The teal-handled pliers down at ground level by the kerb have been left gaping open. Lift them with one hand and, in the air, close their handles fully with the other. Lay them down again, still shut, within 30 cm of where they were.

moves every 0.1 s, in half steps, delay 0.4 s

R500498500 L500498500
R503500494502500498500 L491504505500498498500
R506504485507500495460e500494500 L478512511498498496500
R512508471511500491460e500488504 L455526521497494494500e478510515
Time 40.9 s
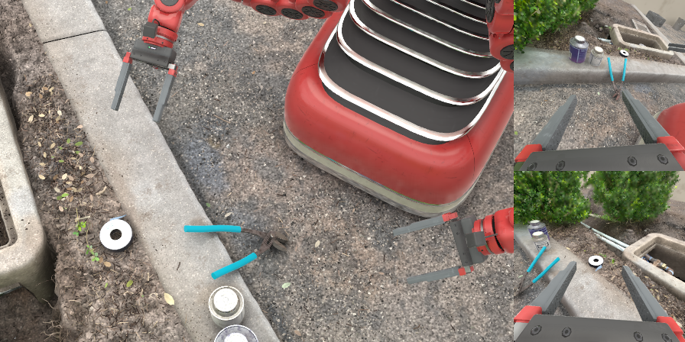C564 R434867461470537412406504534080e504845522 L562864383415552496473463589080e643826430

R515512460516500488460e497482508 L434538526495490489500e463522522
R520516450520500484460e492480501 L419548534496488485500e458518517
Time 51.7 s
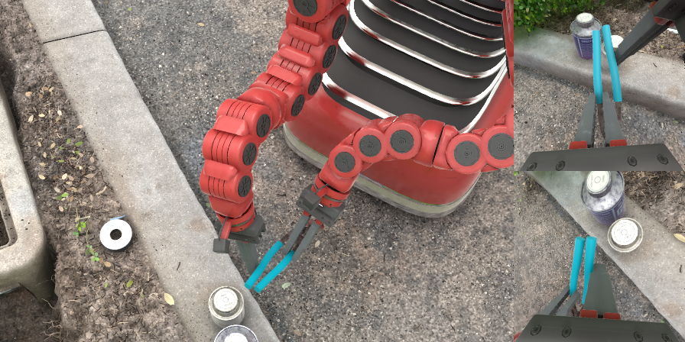C564 R494886384518591462410531531000e506833451 L511889393455571446420494559010e588827418

R486492512 L496502502516514518500e549510492
R469488524e491496507 L498506502521514523500e561518495
R440480543e483490510 L513520495528508520500e559520495
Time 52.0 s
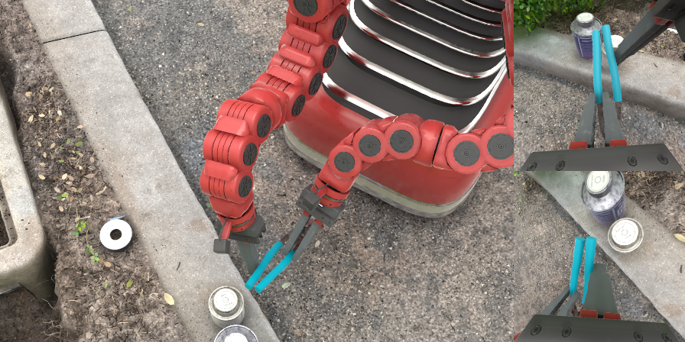C564 R494886384518591462410531531000e506833451 L511889393455571446420494559010e588827418

R418472559e464488518 L529538491531498512500
R405466567e442484527 L548554488532486500500
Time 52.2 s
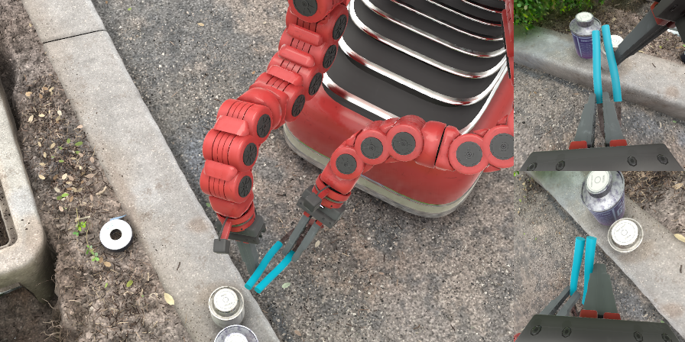C564 R494886384518591462410531531000e506833451 L510889393452571449421491560010e590827418

R403464567500500500540 L558562489530478487500
R418468559500500500540 L562566485527474479500
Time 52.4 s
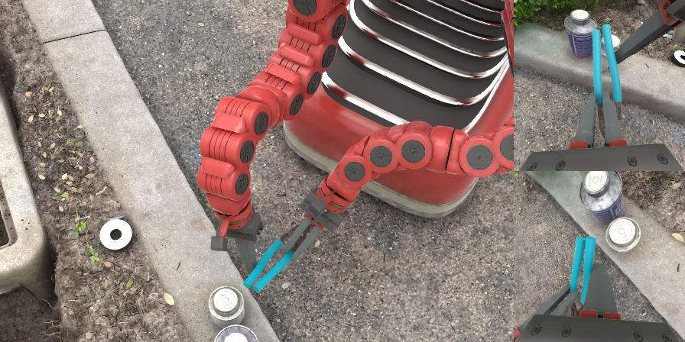C564 R492885386519591462410531531000e505832452 L510890393446571455424482563010e595829417

R436476543500500500540e436490532 L564570488525472475500
R465486526500500500540e452496526 L562570487523472475500
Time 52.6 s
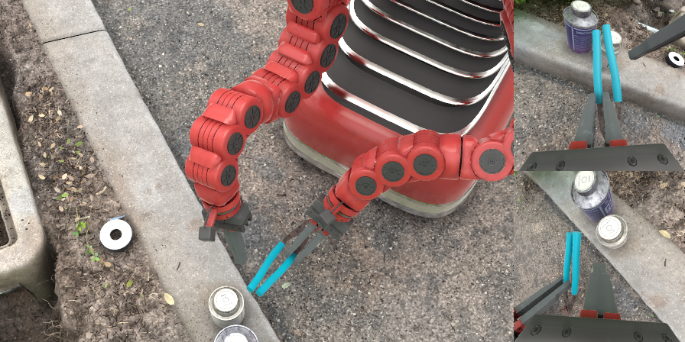C564 R485883390519591462410531531000e503831453 L512893392442572462426473561010e600830417

R482492512502500500540 L564574490523472475500
R498496504500500500540 L554582490517478476500
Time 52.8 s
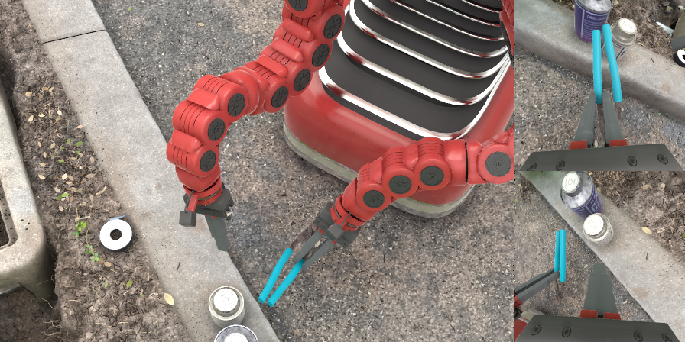C564 R477880396518591462410531531000e497830456 L517898391446577466422469554010e601831416

R502498500500500500528 L535588496509484477500
L520586498501490478500
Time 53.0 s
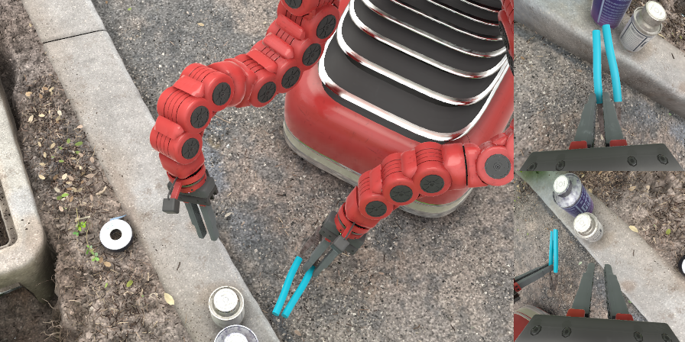C564 R471878401518590461410531531024e492829459 L522905390455583468416472545010e600832415

L510572501496496483500e448530514
L504552502e463516506
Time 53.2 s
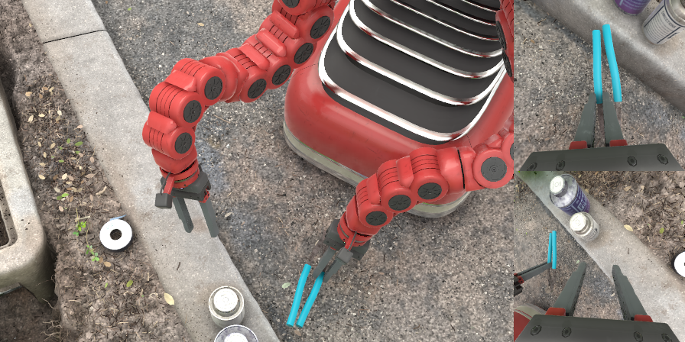C564 R468877402518591462410531531052e489829461 L528912389465589471410476536010e599834415

L500532500
L500514500
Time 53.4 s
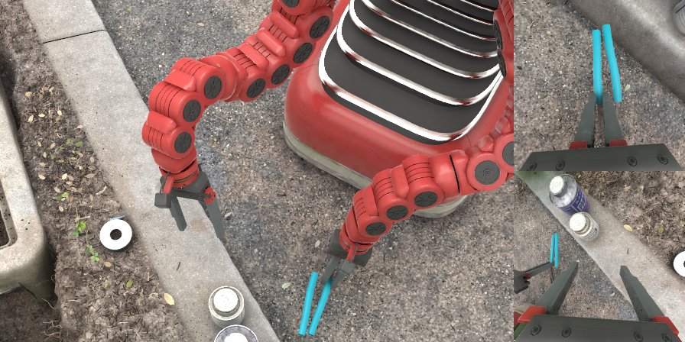C564 R468877402518591462410531531080e489829461 L532920388472592473406481530010e596837416

L502504500500500500500
hold
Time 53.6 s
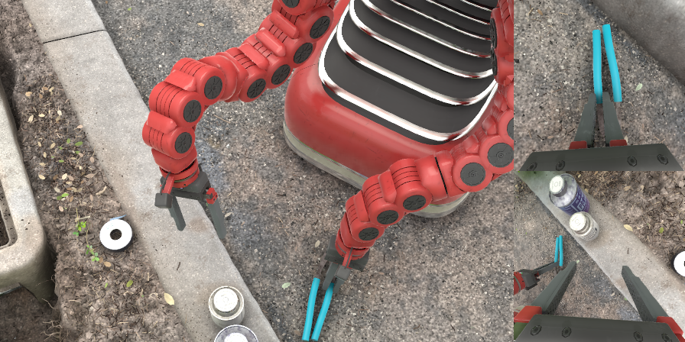C564 R469877402518591462410531531080e489829461 L533927388479594472405486528010e591841418

hold
hold
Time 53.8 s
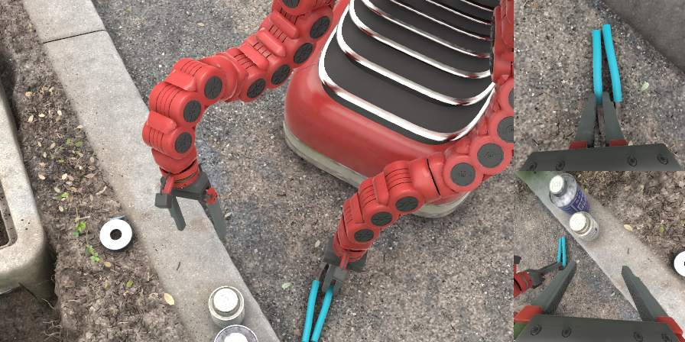C564 R469877402518591462410531531080e489829461 L533931388480594471405488528010e588841418

L498498500500500500510
L498498500500500500509
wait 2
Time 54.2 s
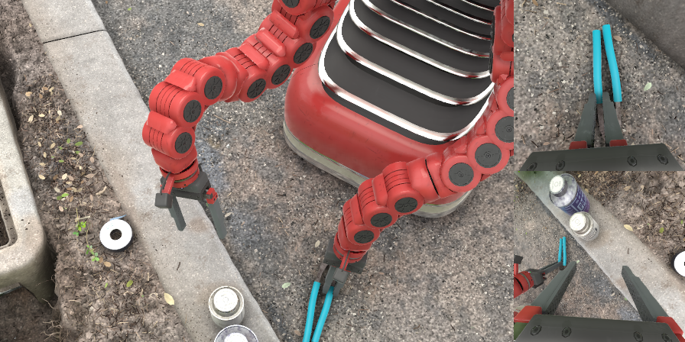C564 R469877402518591462410531531080e489829461 L533932388480594471405488528010e588842418

L504492502
L505476507
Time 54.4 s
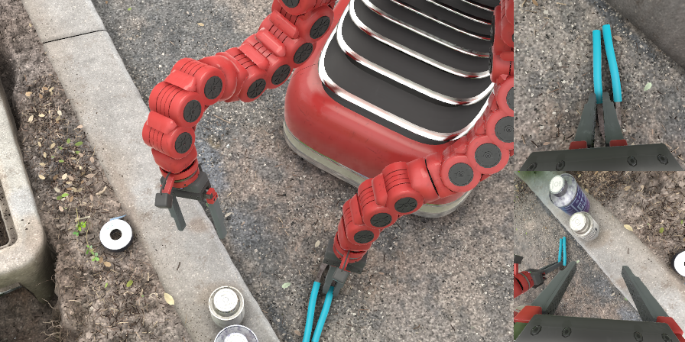C564 R469877402518591462410531531080e489829461 L533932388480594471405489528013e588842418

L509456511
L513436512500500502500
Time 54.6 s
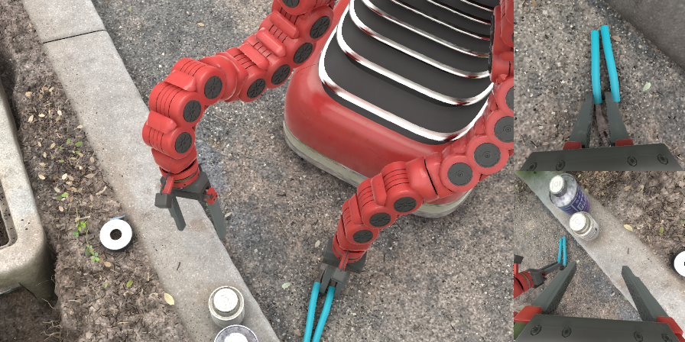C564 R469877402518591462410531531080e489829461 L533932388480594471405488528019e587842418

L514420502497502506500
L516406484492502513500
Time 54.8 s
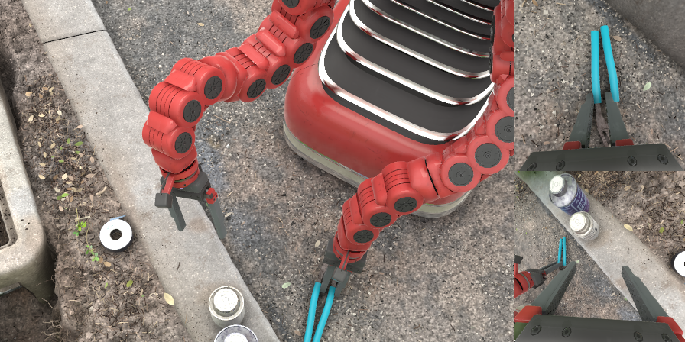C564 R469877402518591462410531531080e489829461 L533931388480594471405489528019e588842418

L510398467490504519540e569450482
L510398455489506523540e577466497
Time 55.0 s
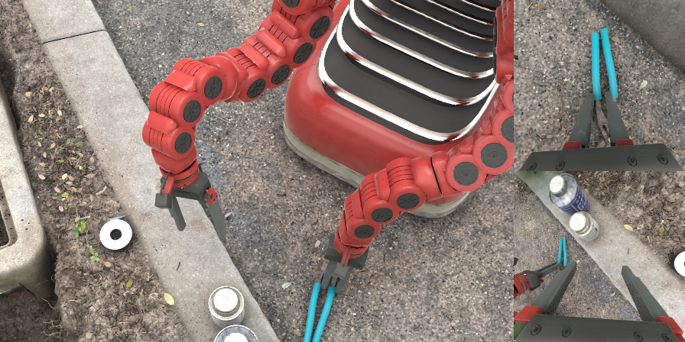C564 R469877402518591462410531531080e489829461 L534927389480594471405489528019e590840417

L508410455489506523540e569484510
L507426459490504519540e555494515
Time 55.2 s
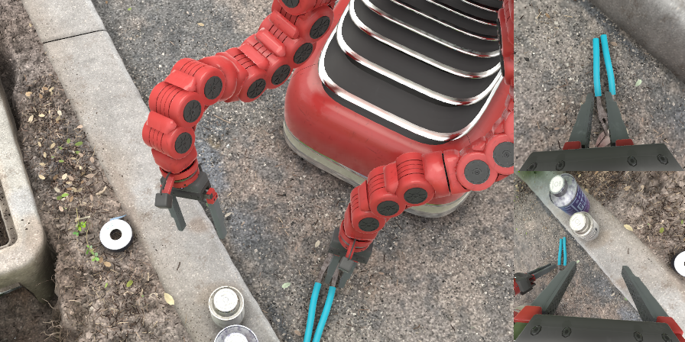C564 R469877402518591462410531531080e489829461 L535920390478593470405487529019e594836416

L505450472492502513534e535498512
L502474484e517502508
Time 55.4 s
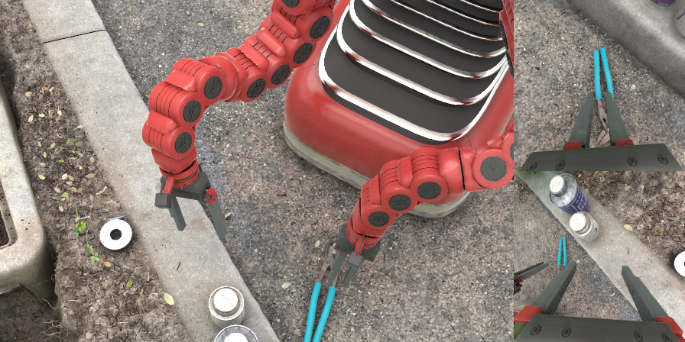C564 R469877402518591462410531531080e489829461 L536911387473590467406482530025e599831414

hold
hold
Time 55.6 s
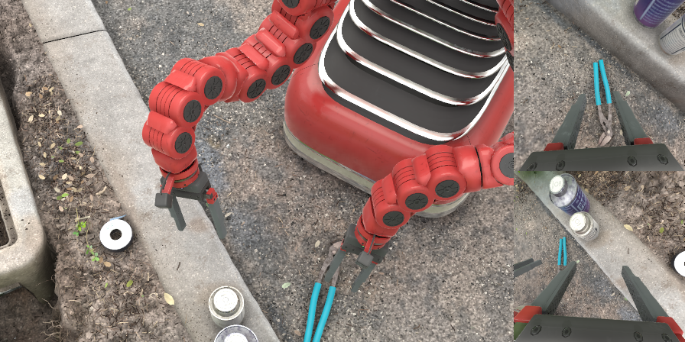C564 R469877402518591462410531531080e489829461 L536903383466587465408477533054e606829414

hold
hold
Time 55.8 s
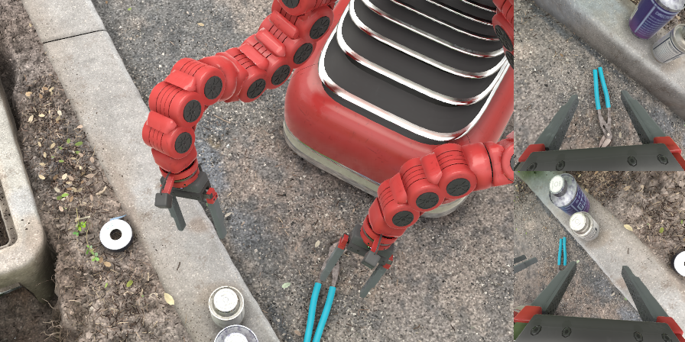C564 R469877402518591462410531531080e489829461 L537899381463585463409475533080e609829416

hold
hold
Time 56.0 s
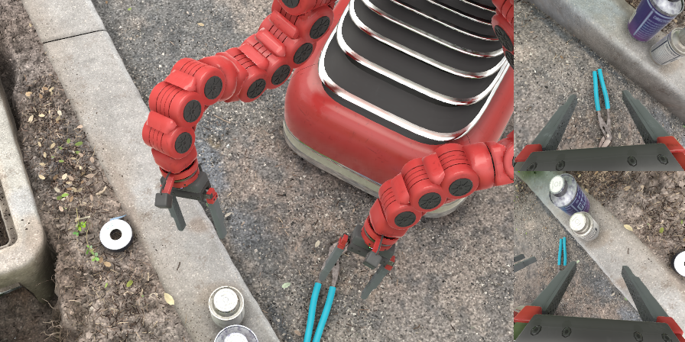C564 R469877402518591462410531531080e489829461 L537899380462585463409474534080e610829416

hold
hold
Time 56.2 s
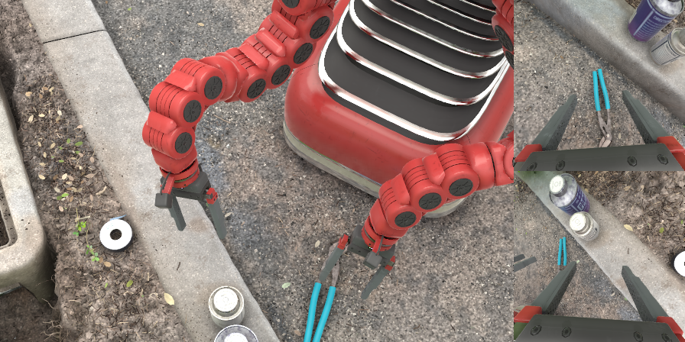C564 R469877402518591462410531531080e489829461 L537899380462585463409474534080e610829416

hold
hold
